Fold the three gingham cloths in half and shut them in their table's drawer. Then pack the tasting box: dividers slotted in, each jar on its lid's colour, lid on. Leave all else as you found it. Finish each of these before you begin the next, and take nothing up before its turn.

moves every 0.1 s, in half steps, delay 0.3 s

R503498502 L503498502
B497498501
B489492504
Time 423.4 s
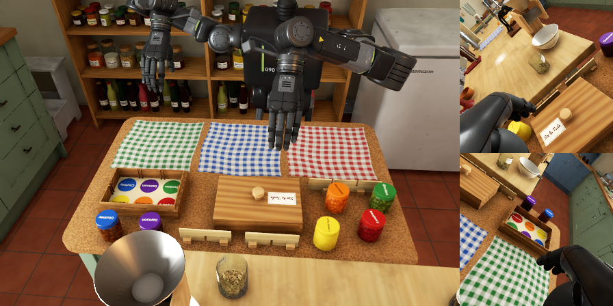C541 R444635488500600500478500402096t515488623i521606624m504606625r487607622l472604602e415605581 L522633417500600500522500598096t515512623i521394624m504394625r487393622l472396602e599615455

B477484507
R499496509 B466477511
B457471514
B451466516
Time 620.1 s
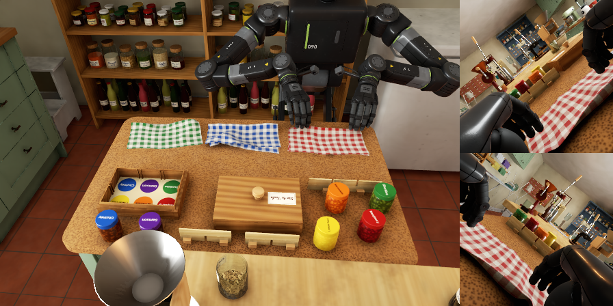C541 R553678482508587451515450414030t515524624i521569626m504569625r488570622l472572609e473670554 L593678478481587454533550580029t515475625i521431625m504431626r487431621l472428609e688666526

R502484508512500503500t500496500i500504500m500504500r500504500l500504500 L502484508510500495500t500505500i500496500m500495500r500496500l500495500
R499480502515500502500t500498500i500502500m500502500r500502500l500502500 L499480502513500494500t500502500i500499500m500499500r500499500l500499500
R499474497517502503500t500496500i500504500m500504500r500504500l501504500 L498476499516500493500t500505500i500495500m500496500r500495500l500496500e486468477
R499470497520502503500t500498500i500502500m500502500r500502500l501502500 L499468497519498493500t500501500i500498500m500499500r500498500l500499500
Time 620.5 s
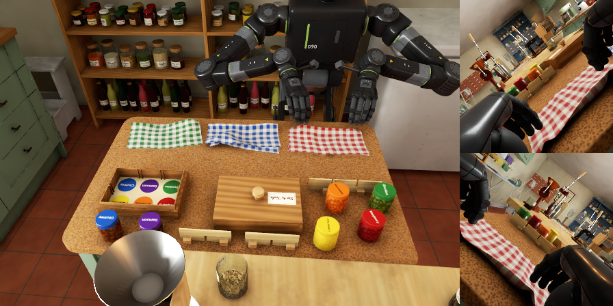C541 R553677488508589455515455412037t515521624i521573626m504573625r488573622l472576609e473668554 L594676484483589457534546582036t515479625i521427626m504427626r487427621l472425609e688665526

R500462496524502503500t500495500i500504500m500504500r500504500l500504500 L500462496521498492500t500504500i500495500m500495500r500495500l500495500
R499460494526500504500t500498500i500502500m500502500r500502500l500502500 L500460496524498492500t501501500i500499500m500498500r500499500l500498500
R500454496527500505500t500495500i500504500m500504500r500504500l500504500 L499456494528500489500t501505500i500496500m500495500r500496500l501495500
R500454496529502506500t500498500i500502500m500502500r500502500l500502500 L500454493528500489500t500502500i500499500m500499500r500499500l501499500
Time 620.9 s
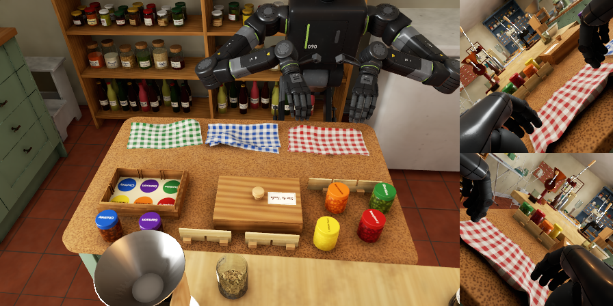C541 R553673488506594465515465408044t515518624i521577626m504577625r487577622l473579609e475664549 L594673484487593466535536586044t514483625i521424626m504424626r487423621l472422609e685660522

R501458494526502504500t500496500i500503500m500503500r500503500l500503500 L500456493524500489500t500504500i500496500m500497500r500496500l500497500
R500466496521500504500 L500466496519498493500l500498500
R499480497 L500480500510498495500
R500488500504500500500
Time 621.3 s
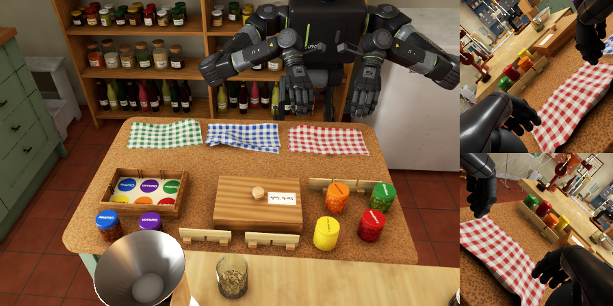C541 R552665488503598482515482403052t514513624i521580626m504581625r487581622l472583609e479657541 L594665483493598483536518591051t515486625i521420626m504420626r487420621l473417609e680652517

hold
L500498500500500500500
hold
hold
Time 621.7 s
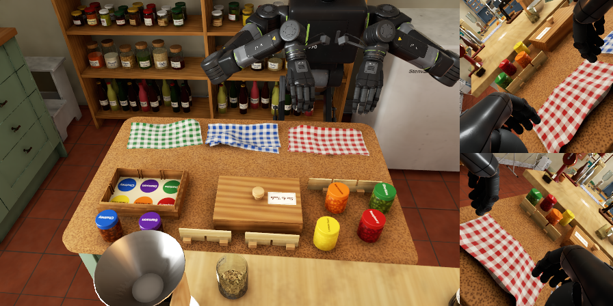C541 R552661487501600492515492402056t514511624i521582626m504582625r487582622l472585609e482652537 L595661483497600492536509593055t515488625i521418626m504418626r487417621l473415609e677648514

B498498500
B491494500
L500496504 B480488500
B469481499
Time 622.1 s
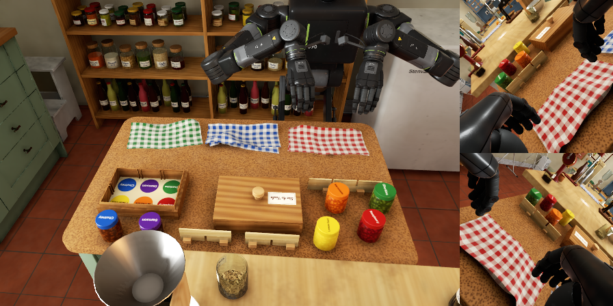C541 R552661487501600492515492401056t514511624i521582626m504582625r487582622l472585609e482652537 L595661482497600492536509593055t515488625i521418626m504418626r487417621l473415609e677648514

B460475499
B452470499
B447467500
B444465499
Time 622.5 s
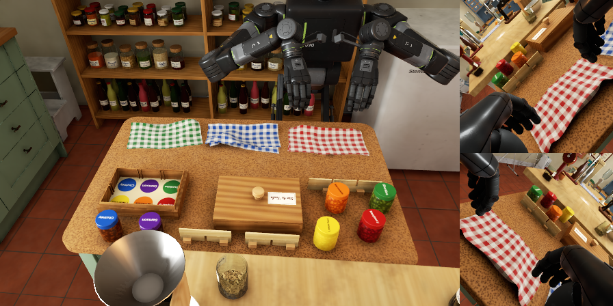C541 R549661494501600492515492401056t514511624i521582626m504582625r487583622l472585609e478652545 L592661489497600492536508593055t515488625i521418626m504418626r487417621l473415609e673648521

B443464499
B443464499
B446466500
B450469499
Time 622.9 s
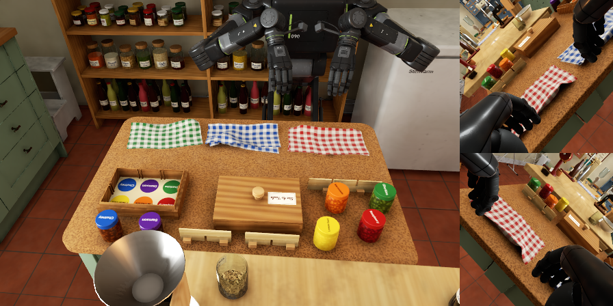C541 R537661517501600492515492401056t514511624i521582626m504582625r487583622l472585609e467652567 L580661513497600492536509593055t515488625i521418626m504418626r487417621l473415609e662648544

B459475499
B468480499
B477485500
B488492500
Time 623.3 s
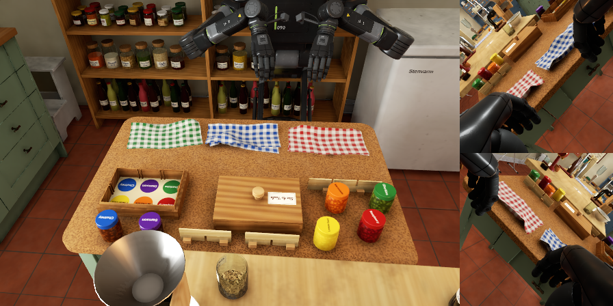C541 R525661542501600492515492401056t514511624i521582626m504582625r487583622l472585609e455653591 L568661537497600492536509593055t515488625i521418626m504418626r487417621l473415609e650648567

hold
hold
hold
hold
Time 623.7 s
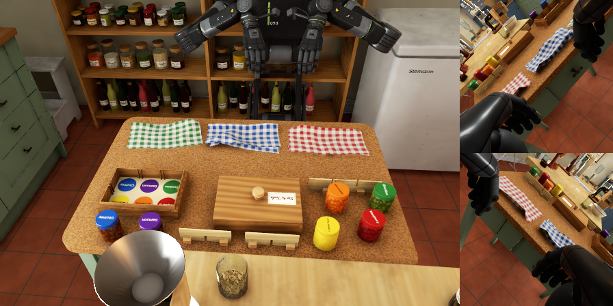C541 R520661553501600492514492401056t514511624i521582626m504582625r487583622l472585609e450653602 L562661548497600491536509593055t515488625i521418626m504418626r487417621l473415609e645648578

hold
R493506500494500499500t501500500 L500496504
R485518490487500499500t501501500i500499500m500499500l500499500
R475536484478502498500
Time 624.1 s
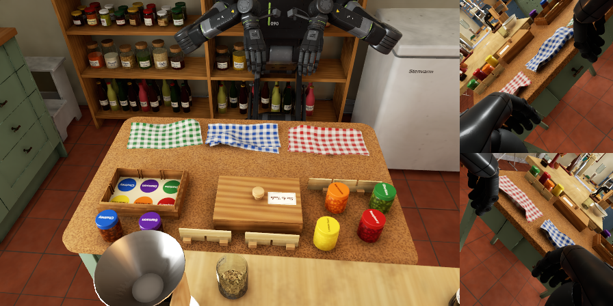C541 R520661552501600492514492401056t514511624i521582626m504582625r487583622l472585609e450653602 L563661547497600492536509593055t515488625i521418626m504418626r487417621l473415609e645648578

R468542480470502495500t500501500r500499500l500499500
R465548476465504495500t500501500
R466548474464502494500l500499500
R470548472464502497500t500505500i500497500m500498500r500499500
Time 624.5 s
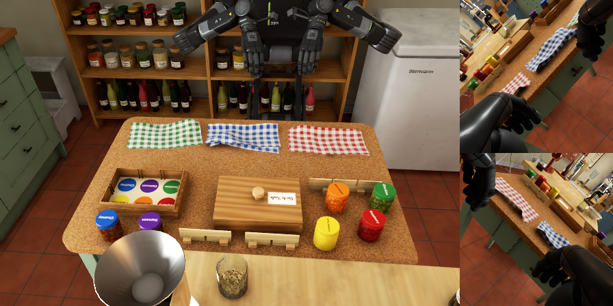C541 R518664550502599485514485402055t515512624i521581626m504582625r487583622l472584609e447656606 L563661547497600492536509593055t515488625i521418626m504418626r487417621l473415609e645648578

R471548470464502497500t500501500i499500500m501500500r500499500l500499500
R475548468464502497500t500505500i500497500m500498500
R478548467465502495500t500499500i500499500m500499500r500499500l500499500
R482548465465504495500
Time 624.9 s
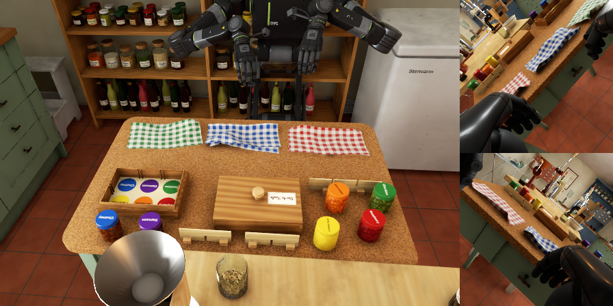C541 R511673544505593463512463408053t515513624i521581626m504581625r487582622l472583609e440665618 L562661547497600492536509593055t515488625i521418626m504418626r487417621l473415609e645648578

R485548464464504497500t500499500m500499500r500498500l500499500e508550540
R487546461464502497500
R489546460464502497500r500498500l500498500
R490544459464502497500t500505500i500497500m500499500
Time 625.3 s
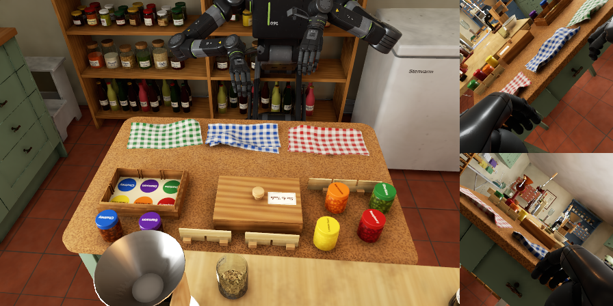C541 R507682537506582443509443418049t515515624i521579626m504580625r488581622l472582609e438673629 L562661547497600492536509593055t515488625i521418626m504418626r487417621l473415609e645648578

R493544458464504497500t500502500i500498500m500498500r500498500
R493542455463504498500t500504500i500498500l500499500
R496544453463504498500t500508499i500495499m500496499r500498500l500498500e582582520
R495542455465502499500t500501500i500498500m500499500e584570510
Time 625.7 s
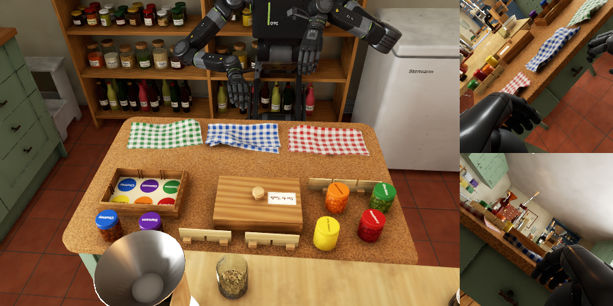C541 R505691528508567426506426433048t515516624i521578626m504579625r488579622l472580609e442684635 L562661547497600492536509593055t515488625i521418626m504418626r487417621l473415609e645648578

R498542454468502499500m500499500e567544490
R500534462472502499500i500502500e545516474
R504524467478502498500i500501500e527500465
R503510480484500499500
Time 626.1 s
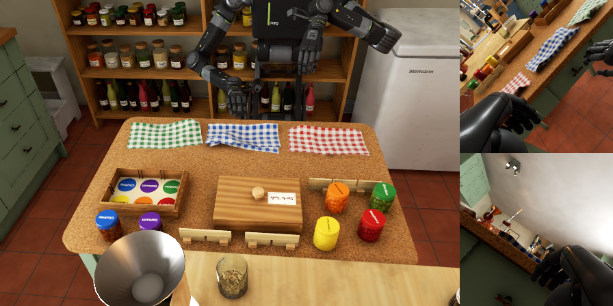C541 R504699519507548413504412452038t515522624i521574625m504575625r488577622l472578609e456699638 L562661547497600492536509593055t515488625i521418626m504418626r487417621l473415609e645648578

R503504492491500499500
hold
hold
hold
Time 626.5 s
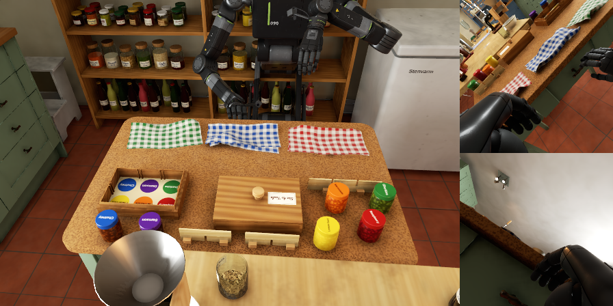C541 R504704512506535407502406465042t515519624i521575625m504575625r488576622l472578609e463700634 L562661547497600492536509593055t515488625i521418626m504418626r487417621l473415609e645648578

R500498496i500499500m500499500r500499500l500499500
R502500489t500502500i500498500m500498500r500497500l500498500
R502504482t500504500i500498500m500499500
R502506478t500502500i500498500m500498500
